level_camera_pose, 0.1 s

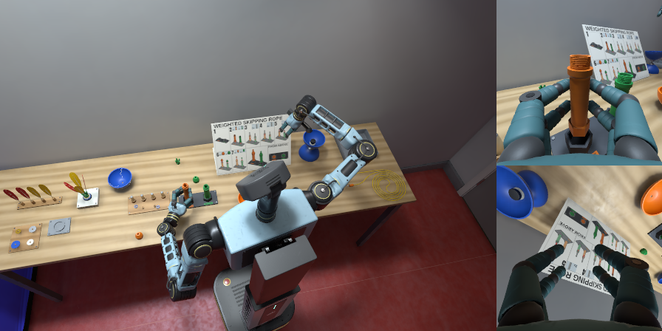R 248 1219 1005, -18 97 18, -69 0 -72, 42, tips 19 -29 131, 19 29 131, -19 29 131, -19 -29 131. L -245 1424 767, 30 0 95, 95 0 -30, 20, tips 19 19 130, 19 -17 130, -19 -18 131, -19 18 131. Base. Camera 1541, 4 84 54, 100 -4 0
R562805501482597518431500428042t500500500i500500500m500500500r500500500 L439856442530500595595500470020t500500500i500500500m500500500r500500500 B500500500

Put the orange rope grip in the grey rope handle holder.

R562805501482597518431501428042 L438856442530500595595500470005t500478490i500536477m500536477r500464478
